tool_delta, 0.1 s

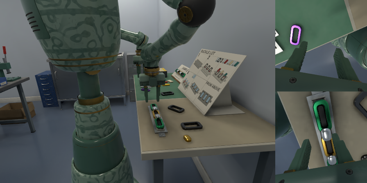R 56 279 685, 0 100 0, 100 0 5, 42. L 18 223 959, 0 100 -1, -59 0 -81, 52. Base. Camera 1156, -2 33 94, 100 5 0

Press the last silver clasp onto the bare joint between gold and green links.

R508483468500500500500 L500500500 B500500500
